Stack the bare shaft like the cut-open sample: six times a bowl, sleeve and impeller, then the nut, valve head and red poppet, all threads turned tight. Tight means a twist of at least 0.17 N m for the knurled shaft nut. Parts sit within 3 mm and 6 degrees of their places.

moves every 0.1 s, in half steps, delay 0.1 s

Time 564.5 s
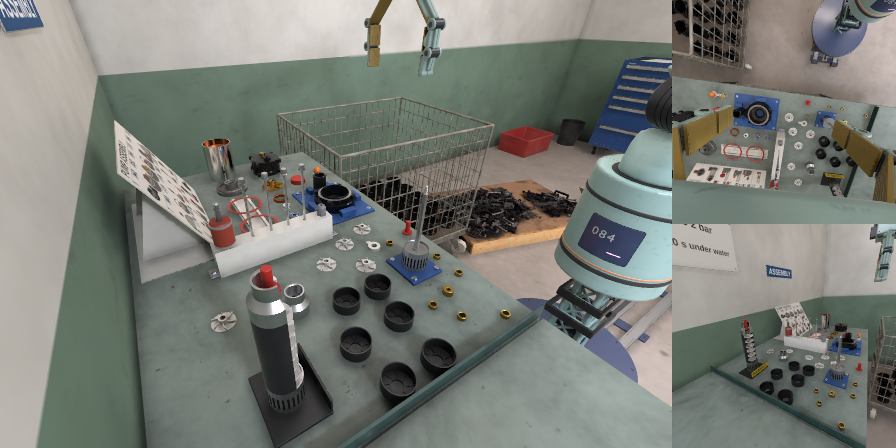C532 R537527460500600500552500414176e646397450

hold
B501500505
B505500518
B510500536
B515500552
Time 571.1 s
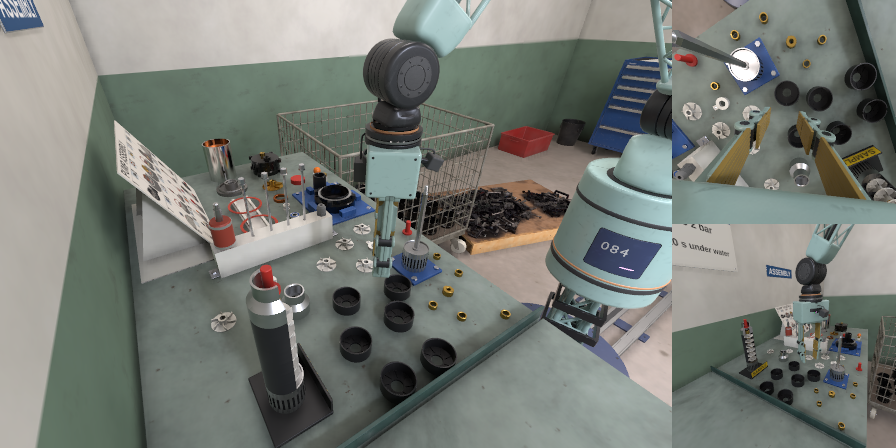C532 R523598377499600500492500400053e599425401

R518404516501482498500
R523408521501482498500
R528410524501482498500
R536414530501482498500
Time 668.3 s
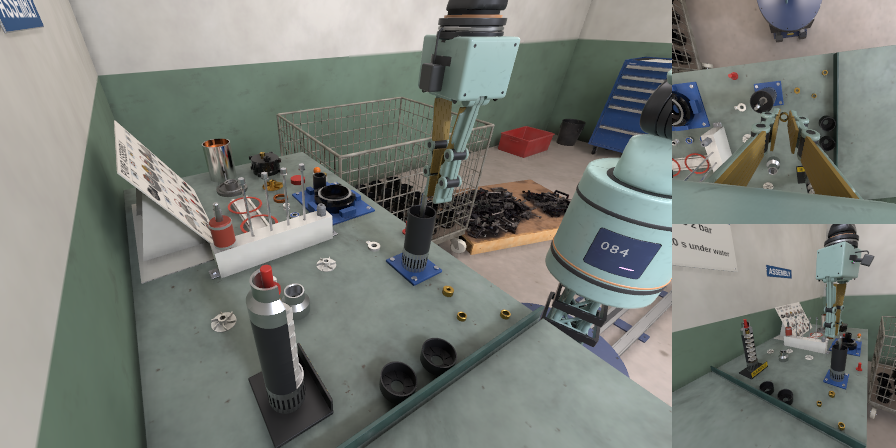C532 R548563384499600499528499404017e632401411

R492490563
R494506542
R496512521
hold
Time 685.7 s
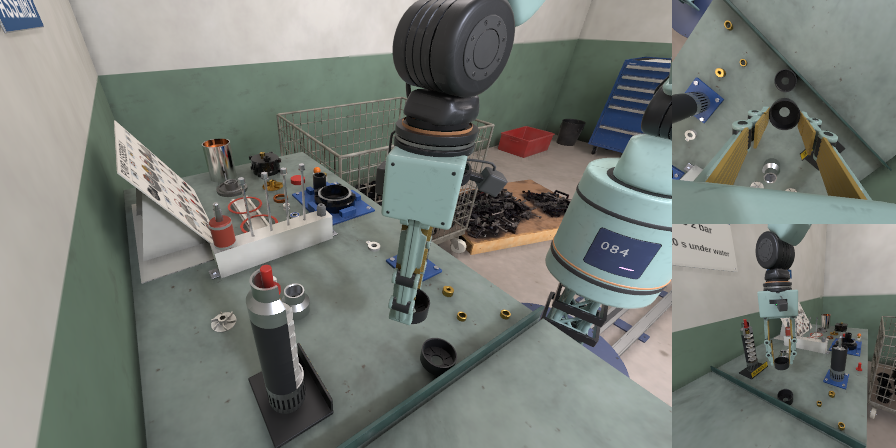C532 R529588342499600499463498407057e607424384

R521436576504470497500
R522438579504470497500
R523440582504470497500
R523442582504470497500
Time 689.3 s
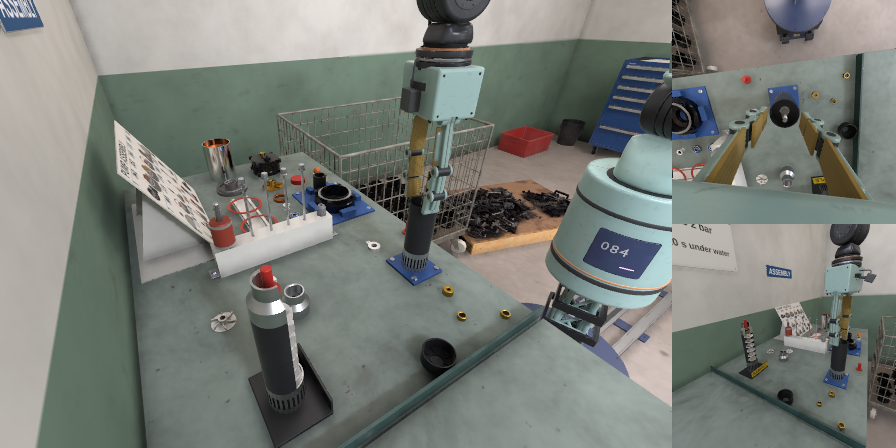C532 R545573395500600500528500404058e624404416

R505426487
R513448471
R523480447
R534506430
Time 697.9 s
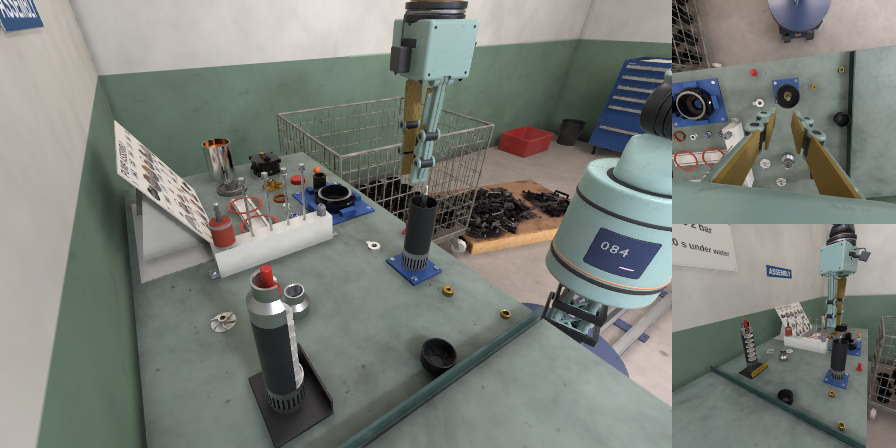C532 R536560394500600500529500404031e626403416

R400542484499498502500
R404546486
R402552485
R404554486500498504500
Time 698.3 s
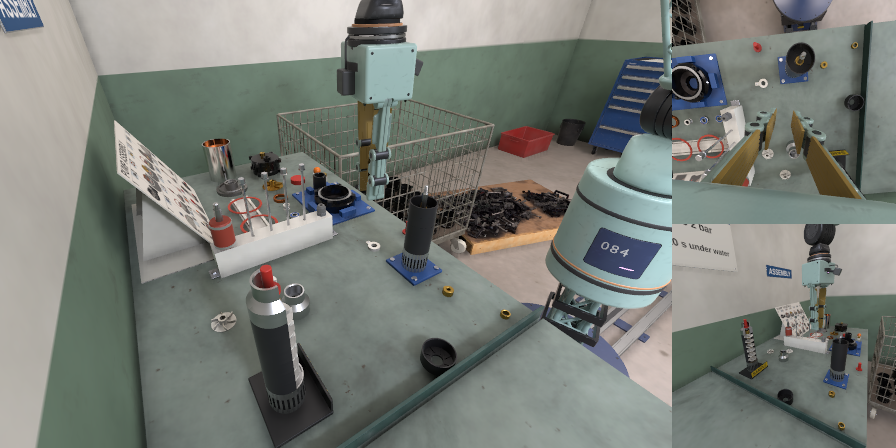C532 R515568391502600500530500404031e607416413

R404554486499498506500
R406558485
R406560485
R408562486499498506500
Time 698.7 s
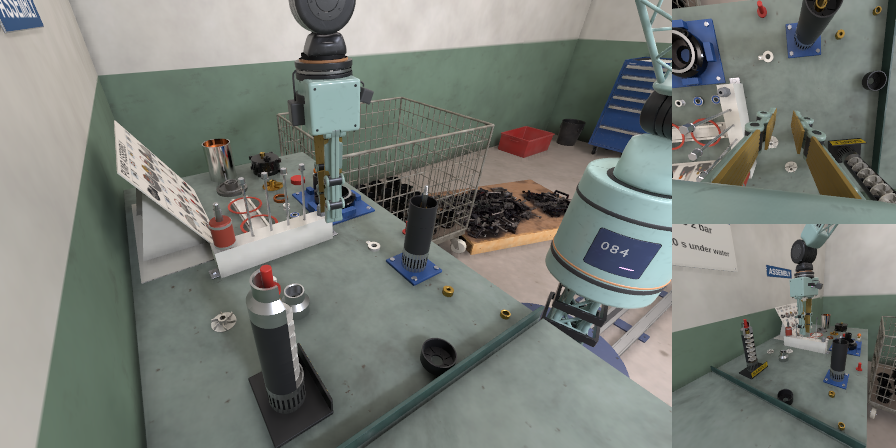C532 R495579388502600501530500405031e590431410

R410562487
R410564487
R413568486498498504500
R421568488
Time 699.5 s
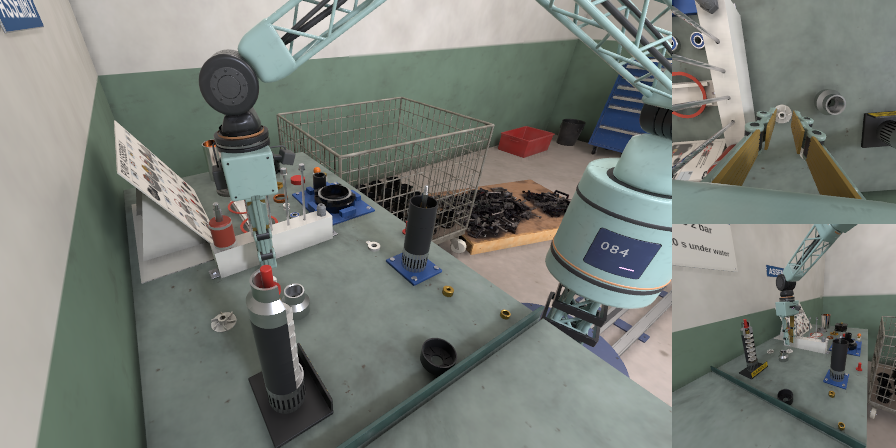C532 R462605383503600500532499405031e563469405

R496510500
hold
hold
R500516500
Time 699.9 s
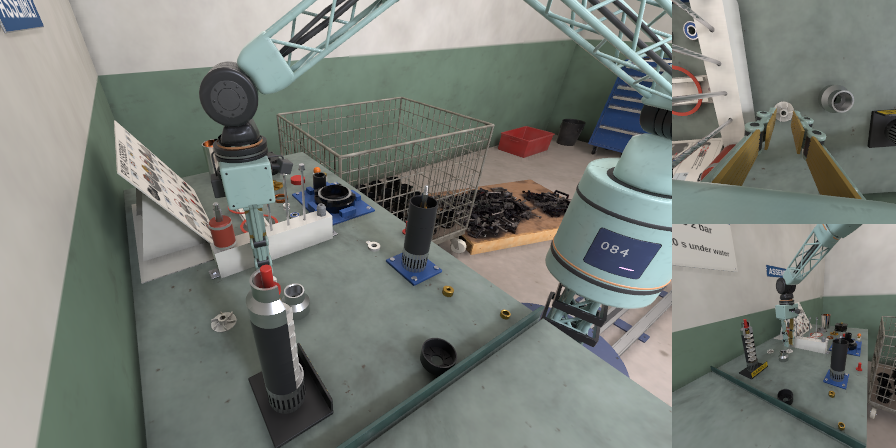C532 R460608383501600500532500405031e563470405

R500532500
R500542500
R500536500
R498524499
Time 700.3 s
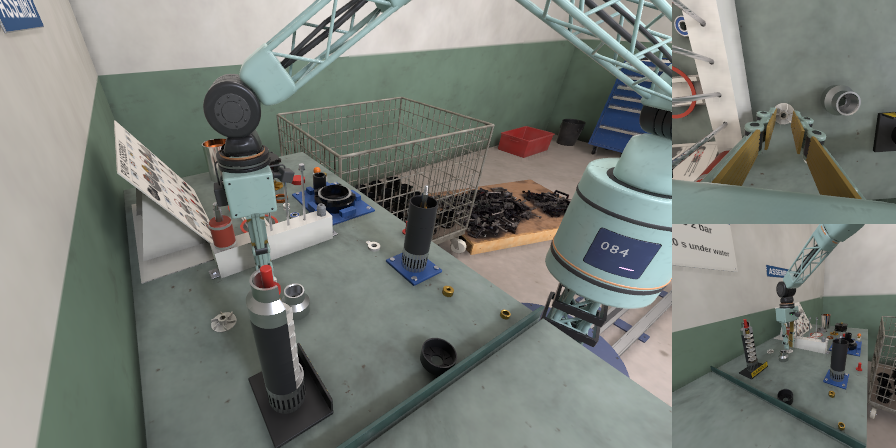C532 R460614383501600500532500405031e561473405

R500514500
hold
hold
hold
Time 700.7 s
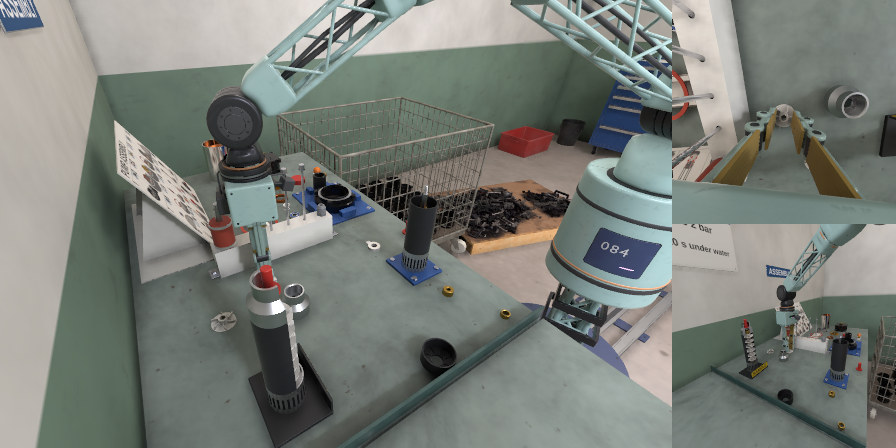C532 R460617383500600500532500405031e561474405

R500502500500500500478
hold
hold
hold
hold
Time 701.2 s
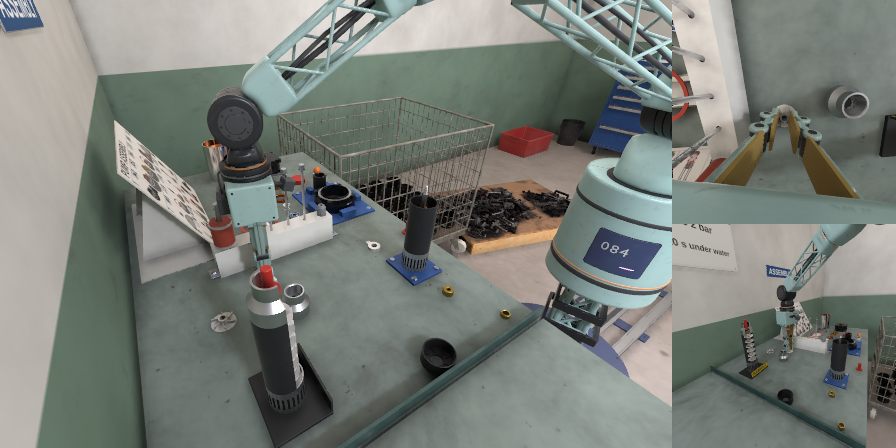C532 R460617383500600500532500405016e561474405

hold
R500496500
R500476500
R504454502
R521428504500496500500
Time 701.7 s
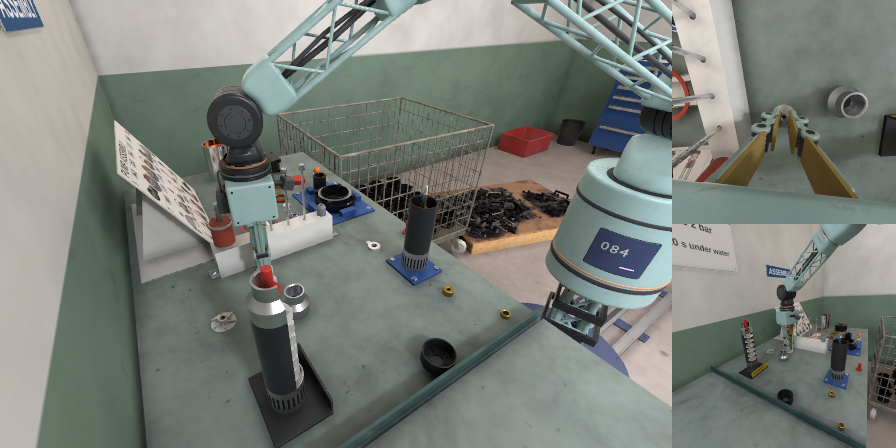C532 R460616383500600500532500405015e561473405

R537416506500494500500
R557410507501492498500
R569418511501490498500
R578426511502490496500
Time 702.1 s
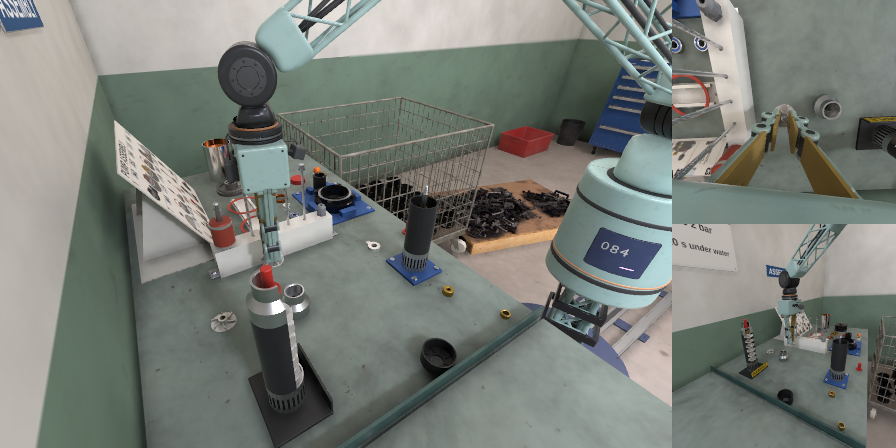C532 R468599384498600499536500407015e570457407

R584430512500492496500
R586436513501492494500
R590440513501490494500
R591442512501490494500
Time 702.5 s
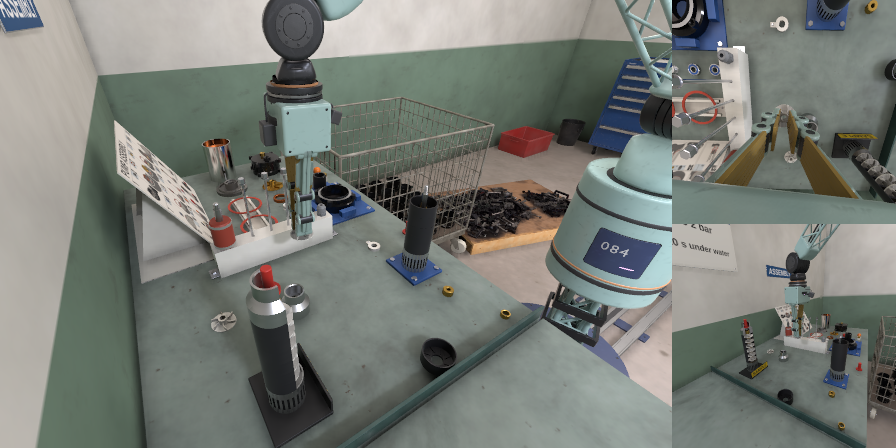C532 R485584387498600499542500409015e585437409

R595446513503490495500
R595448513503490495500
R596450514501492494500
R596454514501492494500
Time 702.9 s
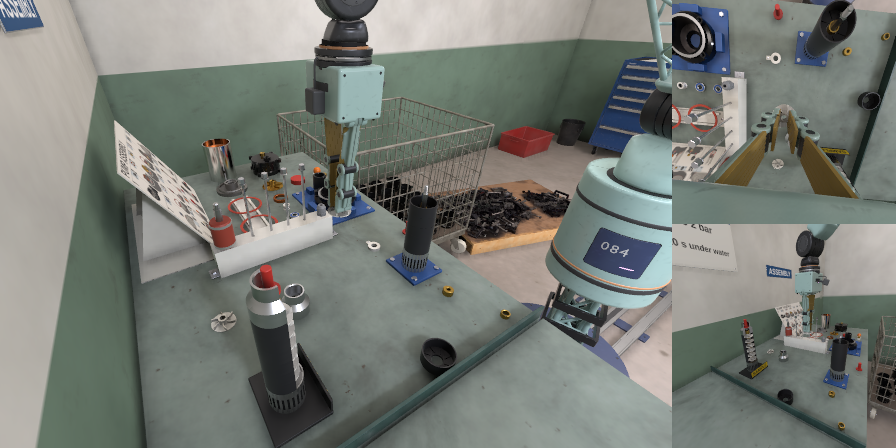C532 R505572390497600500549501413015e601421412

R598456515501490494500
R599460514500490496500
R601464514501490494500
R598472515501492494500
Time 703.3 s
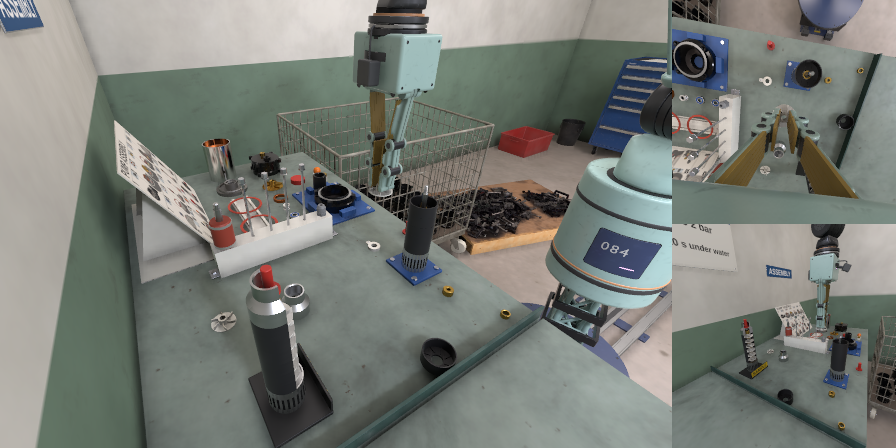C532 R523564393498600500554501416015e619407415

R589482515501492494500
R567500510
R542512506500498496500
R517514502
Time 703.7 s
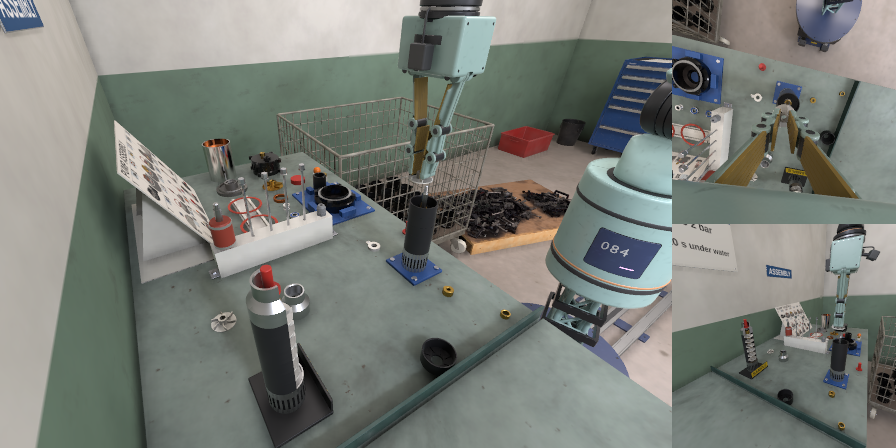C532 R544559396498600499559501419015e634399418

hold
R500502500501500498500
hold
hold
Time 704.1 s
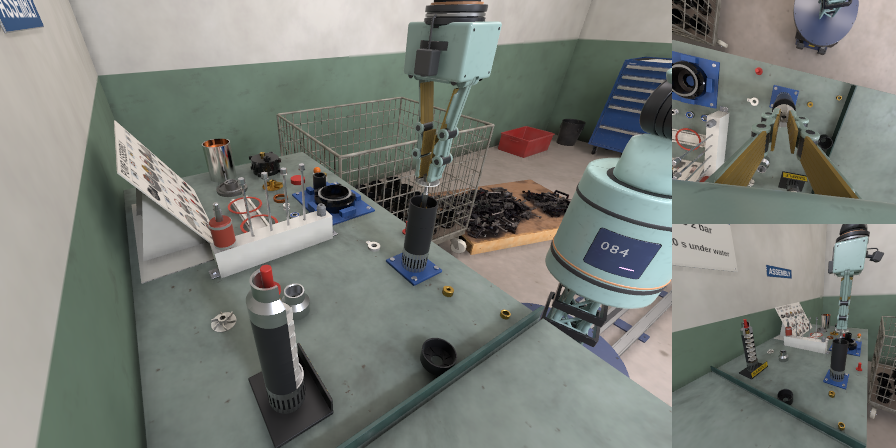C532 R546561396500600500559500419015e633399418

R500508500
R500518500
R500524500
R500524500
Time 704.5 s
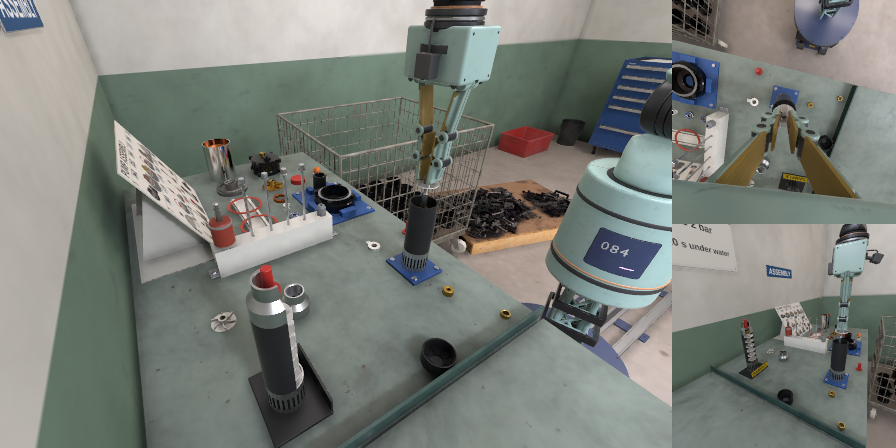C532 R546562396500600500559500419015e632400418

R500522500
R498522499
R500522500
R500524500
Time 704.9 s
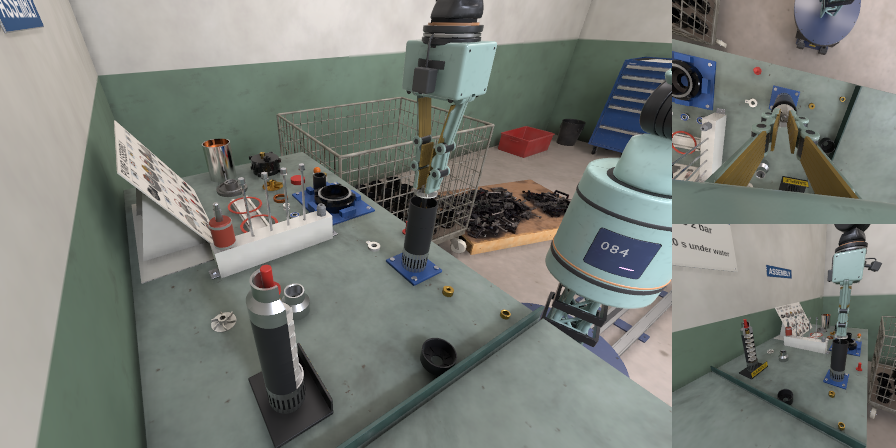C532 R546568396500600500559500419015e629401417

R500528500
R500528500500500500510
R500518500500500500506
R500506500
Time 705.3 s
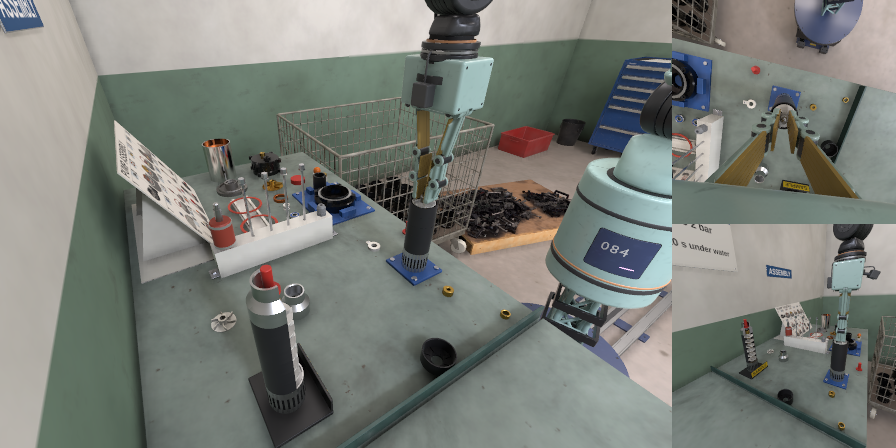C532 R546573396500600500559500419015e626403416

hold
R500500500
R500492500
R500486500500500500491
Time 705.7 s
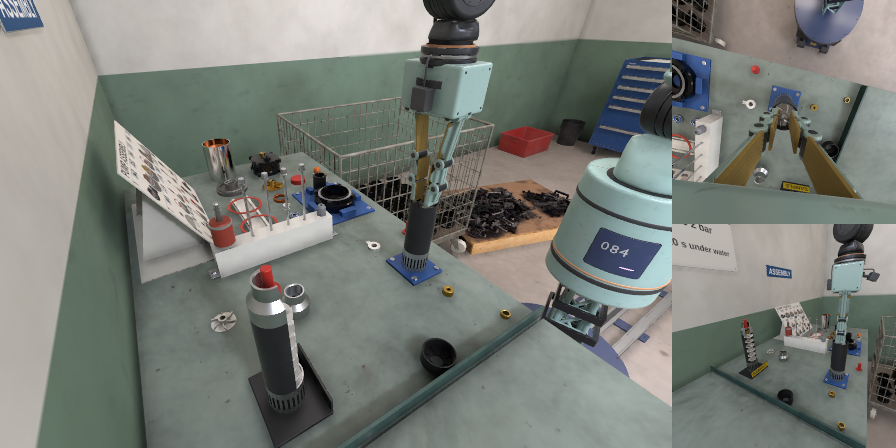C532 R546574396500600500559500419022e625404416

R500488500
hold
R500508500
R500514500
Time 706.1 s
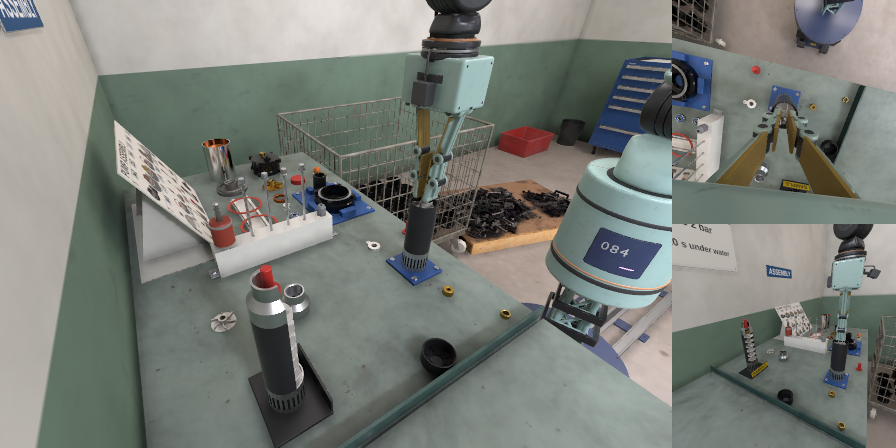C532 R546572396500600500559500419013e627403416

R500518500
R500516500
R500510500
hold
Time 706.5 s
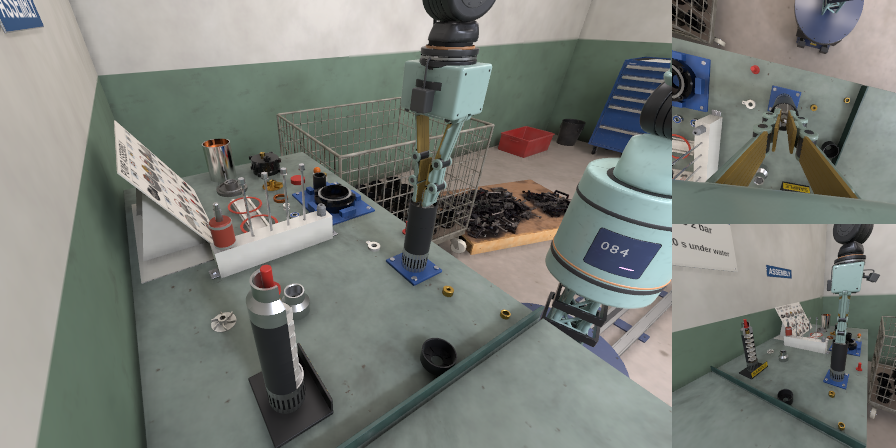C532 R546575396500600500559500419013e625404416

hold
R500486500
R500462500500502500540
R502434501500514500540
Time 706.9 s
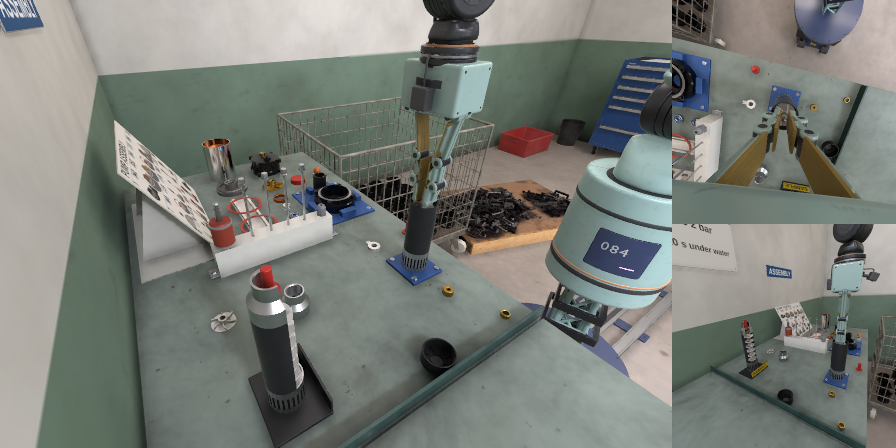C532 R546573396500600500559500419013e625404416

R501426498500528500540
R498434486500532500540
R497450467501532498540
R498478447501532498529
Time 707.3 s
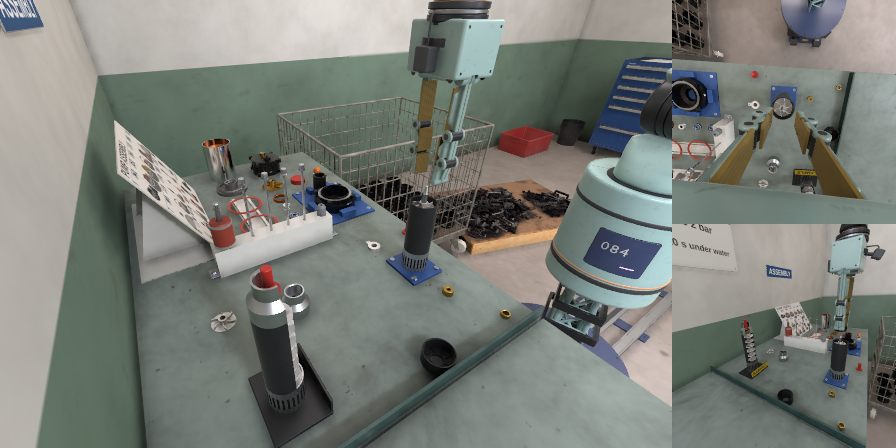C532 R546558394499600500543500410051e634399418

R497502433501534498500
R497524428498536499500
R497536428498536499500
R499542434497536501500
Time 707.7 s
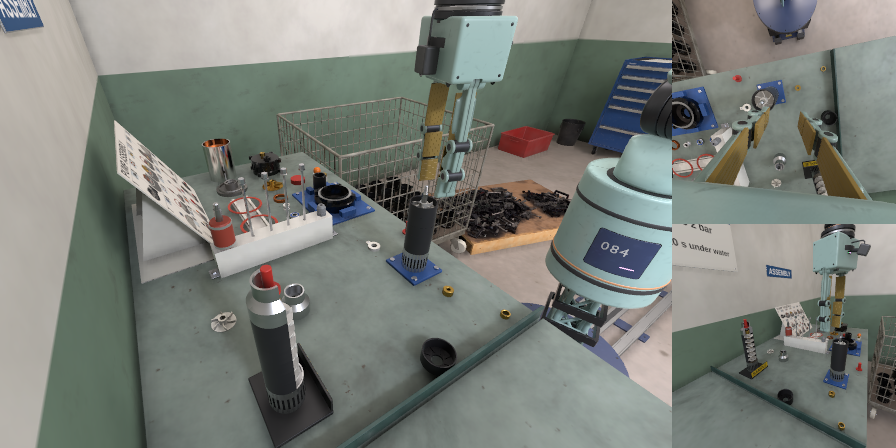C532 R546560380500600501518501402064e633400411

R499546434497536501500
R499548436497536501500
R497550437497536501500
R498552440497536501500
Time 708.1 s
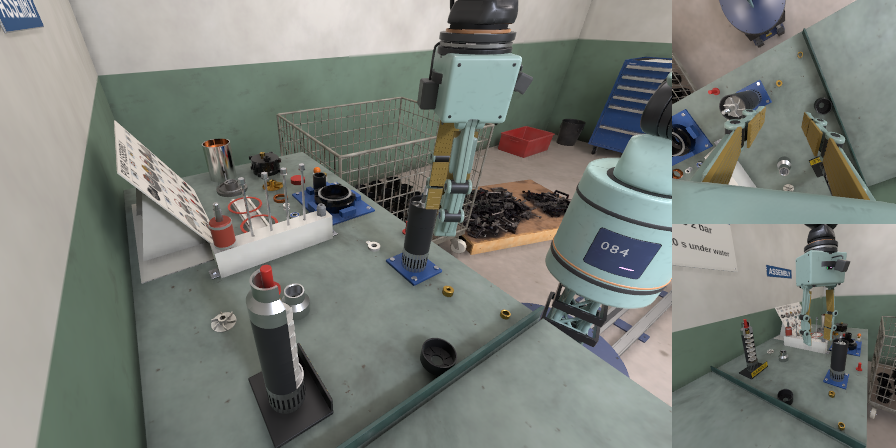C532 R545570366500600501490501400073e627406402

R498552443497536501500
R497552442497536501500
R498554443497536501500
R499558445497536501500
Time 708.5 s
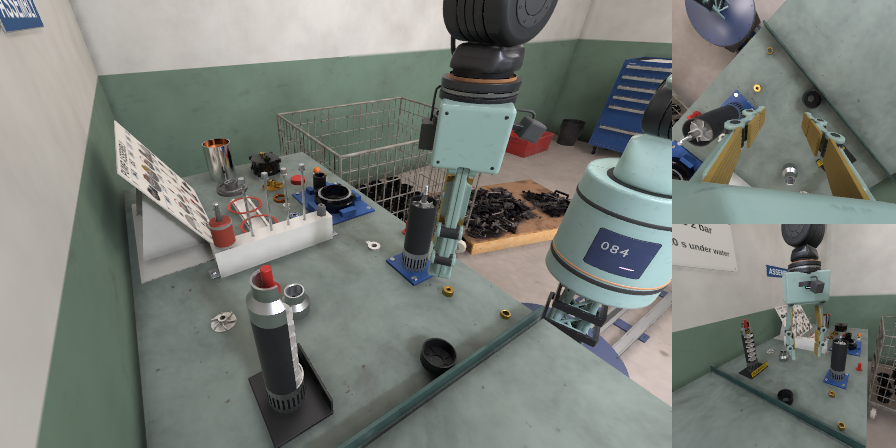C532 R545581354501600501464501407073e620412393

R499558445496536503500
R498558447496536503500
R497560449497536501500
R497562453499536502500
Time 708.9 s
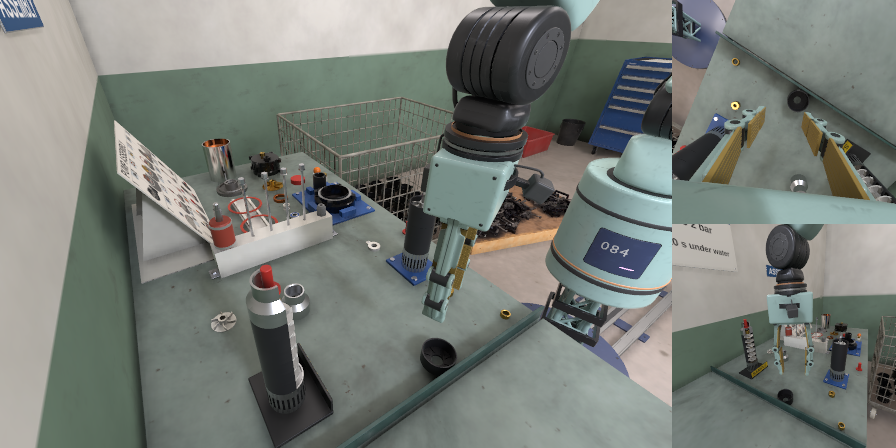C532 R544593342500600501440501420073e613420383

R500564457499534502500
R502552467497522501500
R498540483
R498522495
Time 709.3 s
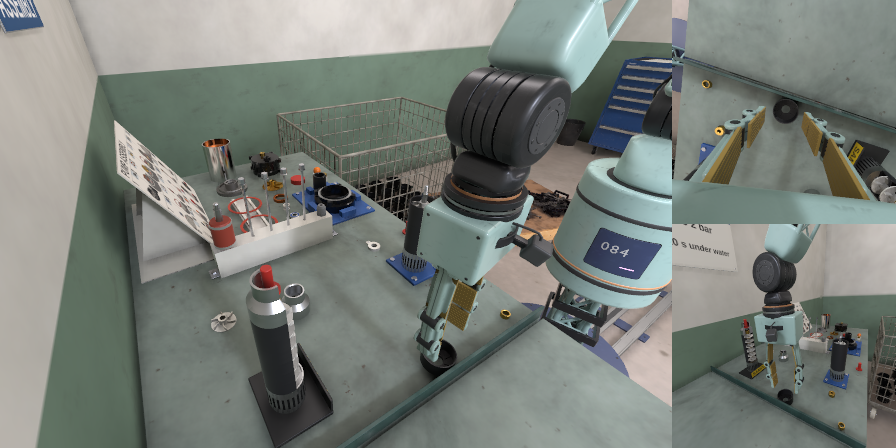C532 R544606334501600501425502434073e607429374

R501506498496500503500
R502498501
hold
R498504499500500500500
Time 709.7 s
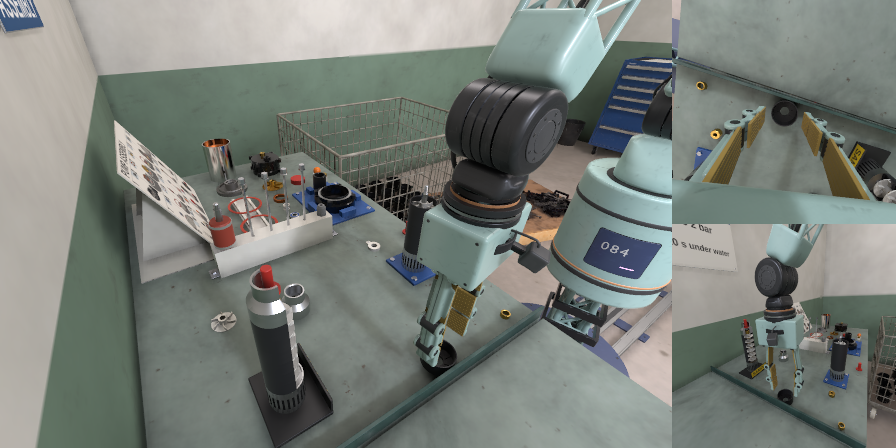C532 R544607334500600500425500434073e606430373

R499516497
R500530496
R501536498
R500534500
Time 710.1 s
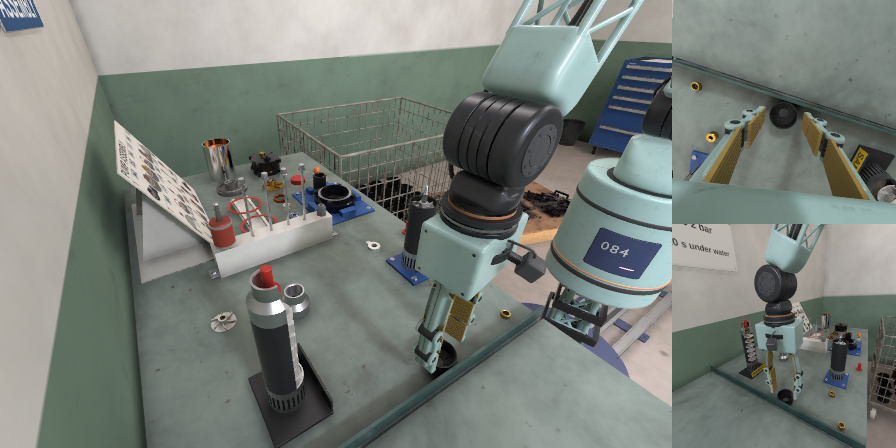C532 R544612333500600500425500434073e605432372

R500522500
R500514500
hold
R500502500
